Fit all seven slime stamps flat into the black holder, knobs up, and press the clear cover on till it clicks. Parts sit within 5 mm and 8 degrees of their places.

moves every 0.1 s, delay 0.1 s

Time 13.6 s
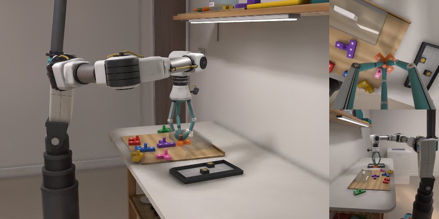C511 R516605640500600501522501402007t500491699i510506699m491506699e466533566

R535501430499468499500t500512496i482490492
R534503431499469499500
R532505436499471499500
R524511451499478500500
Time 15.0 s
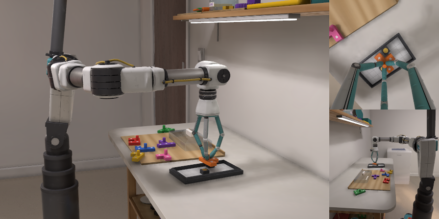C511 R536611601501600500573500431007t500491699i510506699m491506699e457538559

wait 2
R499499501
R499502501500501499500
R499504502500501498500
R499505502500501498500
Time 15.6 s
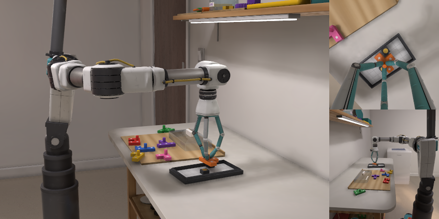C511 R536611601501600500573500431007t500491699i510506699m491506699e457538559

R499504502
R499503501500501499500e500498500
R499504501
R499504501
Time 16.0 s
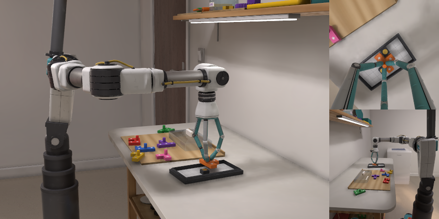C511 R537614602502600500572498431007t500491699i510506699m491506699e456538558

R498505502500501500500
R498505502500502500500
R498505502500503500500
R498505502500504500500
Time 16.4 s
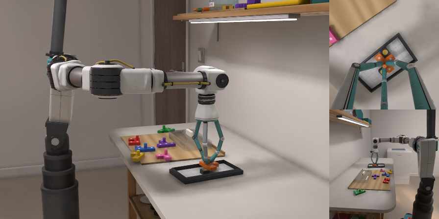C511 R536616602503600500571498430007t500491699i510506699m491506699e456538558

R498505502
R498502502500502500500
R499500502
Rt500511496
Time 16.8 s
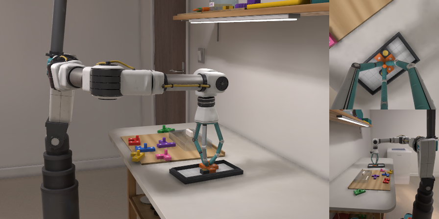C511 R536618602502600500568498427007t500491699i510506699m491506699e456539558

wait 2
Rt500507498i489494496m511494496
Rt500501499i498499499m502499499
Rt500499500i501500500m499500500
Rt500499500i501501500m499501500
Rt500498500i502501500m499501500
Rt500498500i502501500m498501500
Rt500494500i505502500m495503500
